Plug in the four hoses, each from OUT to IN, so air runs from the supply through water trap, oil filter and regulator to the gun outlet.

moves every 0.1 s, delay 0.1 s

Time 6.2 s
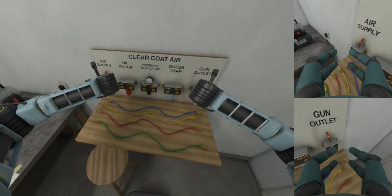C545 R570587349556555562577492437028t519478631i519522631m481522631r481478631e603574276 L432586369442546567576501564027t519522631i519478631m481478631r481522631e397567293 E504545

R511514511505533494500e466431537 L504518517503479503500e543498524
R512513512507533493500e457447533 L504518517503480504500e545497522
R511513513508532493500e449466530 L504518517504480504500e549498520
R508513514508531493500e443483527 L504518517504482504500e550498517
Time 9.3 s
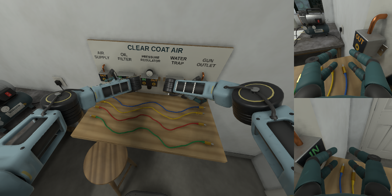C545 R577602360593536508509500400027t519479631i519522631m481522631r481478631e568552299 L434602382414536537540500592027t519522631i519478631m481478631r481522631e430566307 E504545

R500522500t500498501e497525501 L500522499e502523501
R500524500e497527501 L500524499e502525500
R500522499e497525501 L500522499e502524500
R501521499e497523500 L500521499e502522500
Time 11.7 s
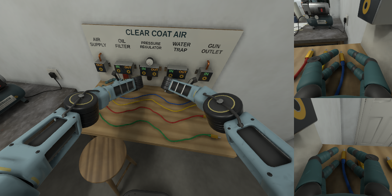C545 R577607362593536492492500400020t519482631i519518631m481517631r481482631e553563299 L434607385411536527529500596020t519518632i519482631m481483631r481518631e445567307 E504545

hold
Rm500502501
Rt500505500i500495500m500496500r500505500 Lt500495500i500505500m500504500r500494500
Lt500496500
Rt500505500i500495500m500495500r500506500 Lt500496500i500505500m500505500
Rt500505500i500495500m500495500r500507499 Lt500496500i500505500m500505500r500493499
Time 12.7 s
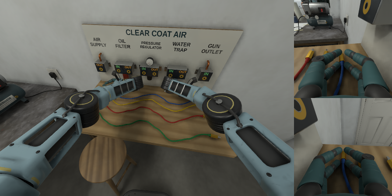C545 R576607363593536493492501400002t519492631i519509631m481512632r481485632e552563300 L434607385411536527529500596003t519510631i519491631m481486632r481510631e446567307 E504545

Rt500503500i500496500m500494500r500509499 Lt500496500i500505500
Rt500502499i500498499m500496498r500506498 Lt500495500i500506500r500500499
Rt500505498i500493497m500492496r500510496 Lt500495500i500506499
Rt500518490i500474485m500473484r500529484 Lt500494500i500506499
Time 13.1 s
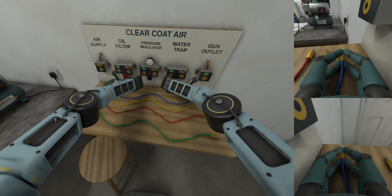C545 R576607363593536492492501400000t519494632i519507632m481509633r481487633e552563300 L434607385411536527529500596000t519507632i519494632m481487632r481509631e446567307 E504545

Rt500530479i500459466m500458465r500545464 Lt500495497i500509495m500508497r500494497
Rt500536470i500453449m500452449r500551448 Lt500491495i500516492m500515494r500487495
Rr500551448 Lt500496497i500509495m500508497r500495498
Rt500534471 Lt500481489i500529482m500528485r500476486
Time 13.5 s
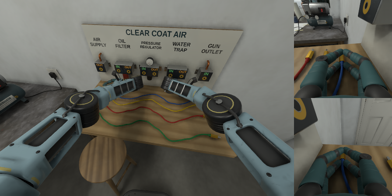C545 R576607363593535492492501400000t519497630i519506631m481507631r481489632e552563299 L434607385411536527529500596000t519506632i519495632m481487632r481508630e446567307 E504545

Lt500469478i500544461m500544466r500460467
Lt500463469i500549445m500550451r500454452
Lt500464470
Rt500533472
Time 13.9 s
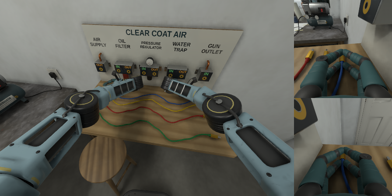C545 R576607363593535492492501400000t519497630i519506631m481507631r481489632e552563299 L434607385411536527529500596000t519504630i519496632m481488631r481507630e446567307 E504545

R500501497 L500500499
R500493492499497502500 L499492494500503498500e478489505
R499483486499493504500 L498482488499506497500e458475505
R498469480500486507500 L495469481497513494500e434460502
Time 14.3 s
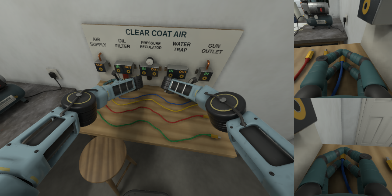C545 R576607361593536494494500400000t519497630i519506631m481507631r481489632e554562299 L434606384412537529531500595000t519504630i519495632m481489631r481507630e444566306 E504545

R496459475499479511500e563441489 L492461476495520491500e425449495
R492456474498474512500e558441481 L490458474494525489500e425448485
R488457476497472512500 L490458475493527489500e430456476
R481461480496471511500 L491461478492528491500e437466470
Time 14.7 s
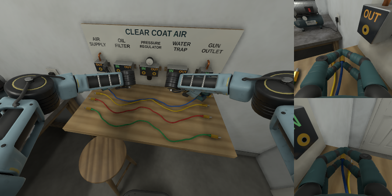C545 R574594355587547516519500402000t519497630i519506631m481507631r481489632e575543296 L432594378425546546552500585000t519504630i519495632m481489631r481507630e420551306 E504545

R475463484496470509500 L491462481493528492500
R467466486496469507500 L491465483494529495500
R461469488497469504500 L490468484496530497500
R453474491498469502500 L490473485498531499500
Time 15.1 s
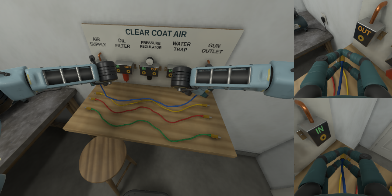C545 R565582351571556543552499415000t519497630i519506631m481507631r481489632e587531288 L429582373448556564578501563000t519504630i519495632m481489631r481507630e399541295 E504545

R449479494500468499500 L490478487501531500500
R445484498503468498500 L491484491504531501500
R445489501505468497500 L491489495506530501500
R447495506507469496500 L492495500508530502500
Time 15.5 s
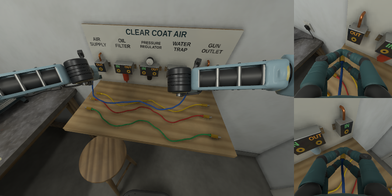C545 R547575350551555566579499439000t519497630i519506631m481507631r481489632e588526286 L427575370474556579595500531000t519504630i519495632m481489631r481507630e384541280 E504545

R452500511509469496500 L493499505510529501500
R461504518511470496500e497502503 L496504512512529500500
R470508523511471497500e503505501 L498507519512527499500
R481509525509479498500 L500507522510520500500
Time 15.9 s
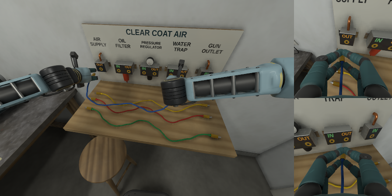C545 R531575356527545585595499470000t519497630i519506631m481507631r481489632e586526288 L426575373502546589600500498000t519504630i519495632m481489631r481507630e375547266 E504545

R491508523505488500500 L501507522
R498505516 L502504515
hold
R501500501500499500500
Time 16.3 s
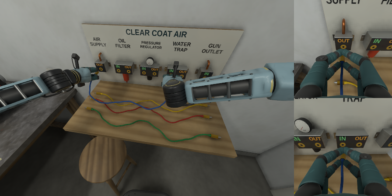C545 R527578363515540590599499484000t519497630i519506631m481507631r481489632e586528288 L426578379514540591599500485000t519504630i519495632m481489631r481507630e375549266 E504545

hold
hold
hold
hold
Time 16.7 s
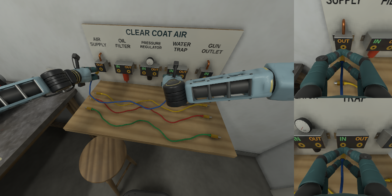C545 R527578363515540590599499484000t519497630i519506631m481507631r481489632e586528289 L426578380514540591599500485000t519504630i519495632m481489631r481507630e375549266 E504545

hold
R502499499 L502499499
hold
hold
hold
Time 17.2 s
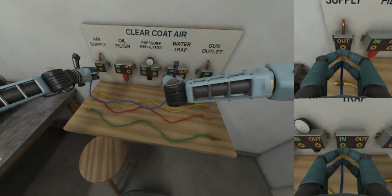C545 R527578363515540590599499484000t519497630i519506631m481507631r481489632e586528288 L426578380514540591599500485000t519504630i519495632m481489631r481507630e375549266 E504545

L501499499t500478484i500540463
Lt500507499i500511491
Lt500516501i500490499
Li500489499
Li500486501
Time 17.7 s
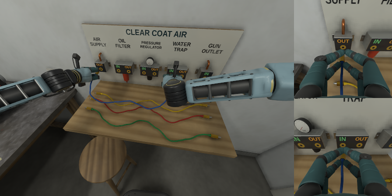C545 R527578363515540590599499484000t519497630i519506631m481507631r481489632e586528288 L426578380514540591599500485004t519515630i519494629m481489631r481507630e375549267 E504545

Li500489501
hold
hold
hold
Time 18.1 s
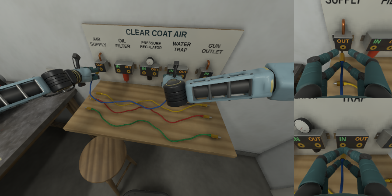C545 R527578363515540590599499484000t519497630i519506631m481507631r481489632e586528288 L426578380514540591599500485022t519520631i519481631m481489631r481507630e375549267 E504545

Rt500507494i500476483
Rt500483502i500511500
hold
Ri500514501
Ri500510501
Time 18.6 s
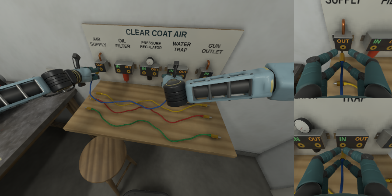C545 R527578363515540590599499484009t519485631i519510630m481507631r481489632e586528288 L426578380514540591599500485023t519520631i519481631m481489631r481507630e375549267 E504545

hold
hold
hold
hold
R502499501501497500500 L503498502500501500500
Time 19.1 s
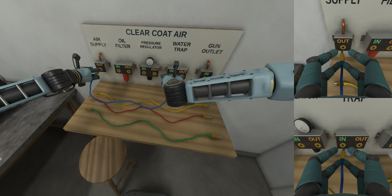C545 R527578363515540590599499484023t519481631i519520631m481507631r481489632e586528288 L426578380514540591599500485023t519520631i519481631m481489631r481507630e375549267 E504545

R502499504501494500500 L504498505
R503499506501493500500 L505498507
R504499507 L505499508500501500500
R503499508500497500500 L503499508
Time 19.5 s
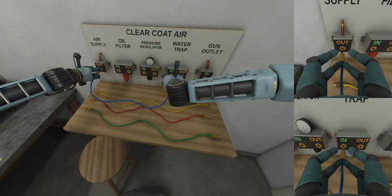C545 R527578365510539591599499489023t519481631i519520631m481507631r481489632e588528287 L427578381515540590599500484023t519520631i519481631m481489631r481507630e376548268 E504545

R502499508 L502499508
R502499507 L502499507
R502499506 L502499506
hold
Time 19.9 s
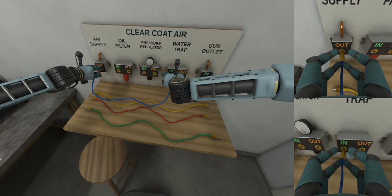C545 R528578368508539592600499491023t519481631i519520631m481507631r481489632e589529287 L428578384515540590599500483023t519520631i519481631m481489631r481507630e377548271 E504545

hold
hold
L502501507
L503501511
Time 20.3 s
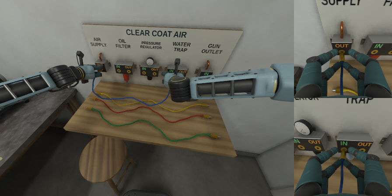C545 R528578369508540591600499492023t519481631i519520631m481507631r481489632e589529288 L428577386515540590599500483023t519520631i519481631m481489631r481507630e378548272 E504545

L503501514
L504501515
L504500517
R502502503 L504501518
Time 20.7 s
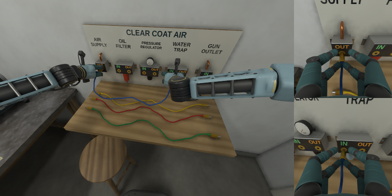C545 R528577370508539592600499491023t519481631i519520631m481507631r481489632e589529289 L428578388515541590599500484023t519520631i519481631m481489631r481507630e379548275 E504545

R502503508 L503501518
R503503512
R504503517
R505504519 L504502513
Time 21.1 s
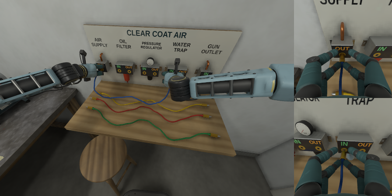C544 R528577371508539592600499492023t519481631i519520631m481507631r481489632e589530290 L429578391515541590599500484023t519520631i519481631m481489631r481507630e381547278 E504545

R504505520 L503501509
R505504520 L503501505
L503501504
R505504517 L503501503
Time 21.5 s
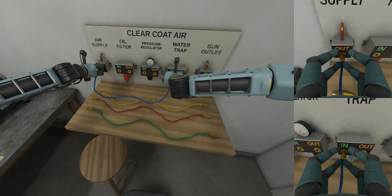C544 R529578374508540591600499492023t519481631i519520631m481507631r481489632e588531291 L429578391515541590599500484023t519520631i519481631m481489631r481507630e381547279 E504545

hold
R504503514
R504502510 L503501504
R503502505 L503501502
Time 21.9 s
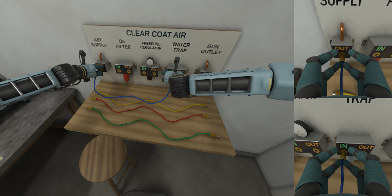C544 R529578374508541591600499492023t519481631i519520631m481507631r481489632e588530291 L428578390515540590599500484023t519520631i519481631m481489631r481507630e380548277 E504545

R502501500e500497499 L502501499
R501500496 L501500497
R501500496 L501500496
hold
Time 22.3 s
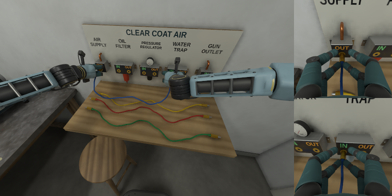C545 R529578371508540591600499492023t519481631i519520631m481507631r481489632e588529288 L428578388515540590599500483023t519520631i519481631m481489631r481507630e379548274 E504545

hold
hold
Rt500493499i500507500m500478483r500526482 Lt500507500i500493500m500522485r500481486
R500500497t500493500m500519499r500485498 Lm500479499r500524500
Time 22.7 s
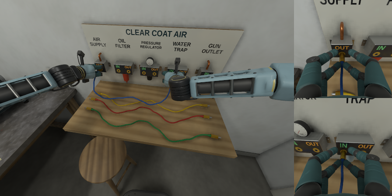C545 R528578370508539592600499492024t519480631i519520631m481507631r481489632e588529287 L428578387515540590599500483023t519520631i519480631m481489631r481507630e378548272 E504545

Rm500529498r500476497 L501499496m500477499r500531500
Rt500498500m500531499r500474498 Lm500475499r500533500
R501498497m500512501r500489501 Lm500492501r500510501
Rm500498501r500501501 Lm500503501r500496501
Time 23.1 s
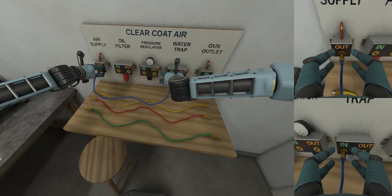C545 R528578370508539592600499492037t519474631i519526631m481533630r481468629e588529288 L428578386515540590599500483036t519527631i519474631m481467630r481535630e378548272 E504545

Rm500492502r500506502 Lm500507501
Rm500494501 Lr500494500
Lr500497500
Rr500501500
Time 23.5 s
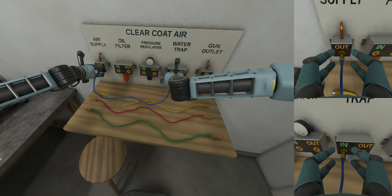C545 R528578370508539592600499492037t519474631i519527631m481527631r481473631e588529287 L428578386515540590599500483037t519527631i519474631m481473631r481528631e378548272 E504545

hold
R501500498 L500499498
R500497494500502500500 L500496494499499500500
R500491486498505500500 L499490487498496500500
R500485481496511501500 L499485481496490501500
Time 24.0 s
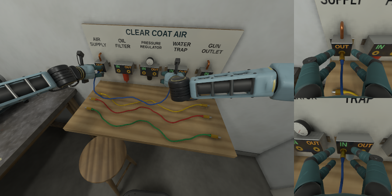C545 R528577369509540591600499490037t519474631i519527631m481527631r481473631e588529287 L428577385515541590599500484037t519527631i519474631m481473631r481527631e378548272 E504545

R502483478493520502500 L499483478493481501500
R505485477490527503500 L499485478490474501500e510485515
R509488476489531503500 L499487479489470500500
R514491475490533503500 L499490479490468499500
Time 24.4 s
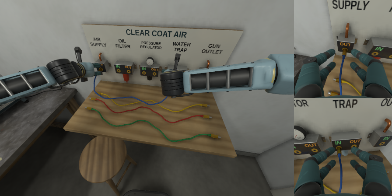C545 R530573362528547583595500468037t519474631i519527631m481527631r481473631e584526289 L427573379495548587600500506037t519527631i519474631m481473631r481527631e378546272 E504545

R520494474492534504500 L500493478491468499500
R526498475494534503500e482494503 L501497480493467499500
R532503476496535502500e484489500 L501502483496467499500
R537508480499535501500e483486498 L502508486498466500500
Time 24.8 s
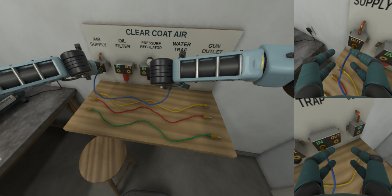C545 R537571353554556562576499435037t519474631i519527631m481527631r481473631e577524290 L425571372466557575591500541037t519527631i519474631m481473631r481527631e384541280 E504545

R542513483501535499500e484488498 L503513490501466501500
R545519487502535497500e485497502 L505520494503466503500
R546524491503534494500 L506525498504467505500e546503536
R545530496503534492500 L507531501505468507500e553504536
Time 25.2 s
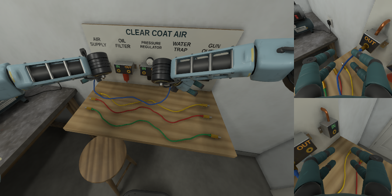C545 R551576348575555536544499410037t519474631i519527631m481527631r481473631e572520290 L425576369439556556568500573037t519527631i519474631m481473631r481527631e395539291 E504545

R543535500503533490500 L507535504505469509500e560505534
R538539504503532489500 L508538507506469511500e566513531
R532542508502531487500 L507541510506470512500
R523540509501526488500 L507539510505475511500
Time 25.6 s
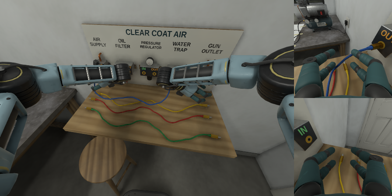C545 R565588347589545505506499400037t519474631i519527631m481527631r481473631e567529295 L427588370417545532536501593037t519527631i519474631m481473631r481527631e414541303 E504545

R514536509501518491500 L505536508503483508500
R507526507501510495500 L503527504501491504500
hold
R501505501 L500506500500499500500
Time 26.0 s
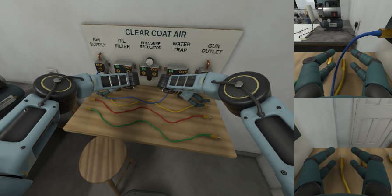C545 R570600350592536485484500401037t519474631i519527631m481527631r481473631e557546299 L428599372408536516517500599036t519526631i519474631m481473631r481527631e432552308 E504545

R501502500500500500500
R501501500
hold
hold
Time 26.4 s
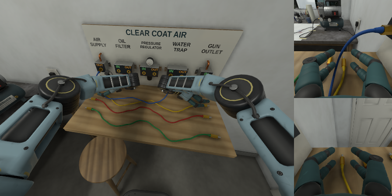C545 R571600351592535485484500401037t519474631i519527631m481527631r481473631e556548300 L428600373408536515516500599037t519527631i519474631m481473631r481527631e434554308 E504545

L500499499
R501503500t500505500i500495500m500495500r500505500 L500502500t500496500i500504500m500504500r500496500
R501508501500499500500 L500507501
R502512501t500505500i500495500m500495500r500505500 L501512502t500496500i500504500m500504500r500496500
R502514501t500505500i500495500m500495500r500505500 L501514502t500496500i500504500m500504500r500496500
R501513501t500505500i500495500m500495500r500505500 L500514501500499501500t500496500i500504500m500504500r500496500
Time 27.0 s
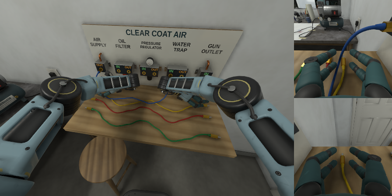C545 R571602351592535486485500401028t519478631i519522631m481522631r481478631e556549300 L428602373408536515516500599029t519523631i519477631m481477631r481523631e435555309 E504545

R501511501t500505500i500495500m500495500r500505500 L500512500t500496500i500504500m500504500r500496500
R501508500t500505500i500495500m500495500r500505500 L500508500t500496500i500504500m500504500r500496500
R501506499t500505500i500495500m500495500r500505500 L500506500t500496500i500504500m500504500r500496500
Rt500505500i500495500m500495500r500505500 Lt500496500i500504500m500504500r500496500
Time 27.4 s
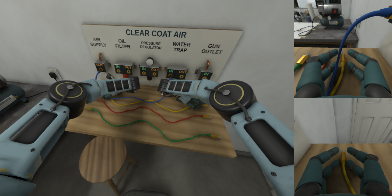C545 R571606352593535486485500401016t519485631i519517631m481517631r481483631e555552300 L428606374407535514515500599020t519518631i519482631m481481631r481519631e437558308 E504545

R500502499t500505500i500495500m500495500r500505500 L501502500t500496500i500504500m500504500r500496500
Rt500505500i500495500m500495500r500505500 Lt500496500i500504500m500504500r500496500
Rt500505500i500495500m500494500r500505500 Lt500496500i500504500m500505500r500496500
R501501500t500505500i500495500m500499500r500501500 L500500499t500496500i500499500m500499500r500496500
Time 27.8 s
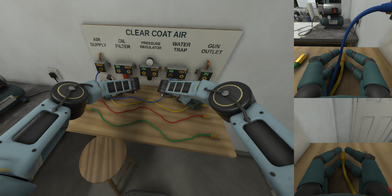C545 R571607351593535486485500401004t519491631i519511631m481512632r481488631e555553300 L428607374407535514515500599011t519513631i519486631m481484631r481514631e438559308 E504545

Ri500495500m500499499 Lt500496500m500499500r500496500
Rt500504498i500493497m500490496r500509496 Lt500496500r500496500
Rt500508495i500487493m500483492r500516493 Lt500496500r500495500
Rt500502498i500496497m500492497r500506497 Lt500496500r500495500
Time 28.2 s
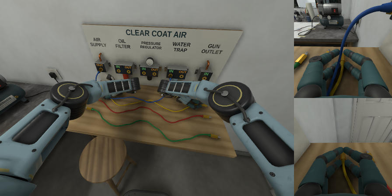C545 R571607352593535486485500401000t519494631i519507632m481511632r481489631e555553300 L428607374408535514515500599006t519508631i519485631m481485631r481511631e438559308 E504545

Rt500516491i500476485m500472484r500527485 Lt500496500r500495500
Rt500528481i500461467m500456465r500542466 Lt500496500r500494500
Rt500534472i500455452m500450449r500549450 Lt500496500r500494499
Rm500451450r500548451 Lt500494497i500511496m500512496r500488494
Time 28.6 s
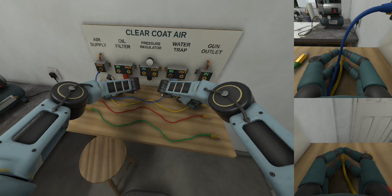C545 R571607352593535486485500401000t519496630i519506630m481509631r481491631e554553300 L428607374408535514515500599002t519503631i519485631m481484631r481507632e438559308 E504545

Rt500532473 Lt500480487i500534481m500534481r500468477
Ri500455452 Lt500469475i500547462m500548461r500456456
Rt500531474 Lt500468471i500547456m500549454r500453448
hold
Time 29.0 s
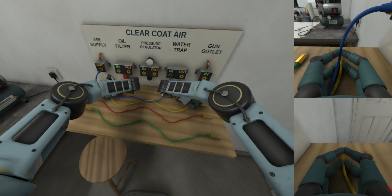C545 R571607352593535486485500401000t519497629i519506630m481509631r481491631e555553300 L428607374408535514515500599000t519500629i519489630m481486631r481505631e438559308 E504545

Lt500469473
Li500545457
R500501499500499501500
R501493499500496502500 L500492499500503498500
R501481498500492504500 L499481499499508496500
R501469497501485507500 L499468497498515493500t500472476i500543462m500547459r500456454
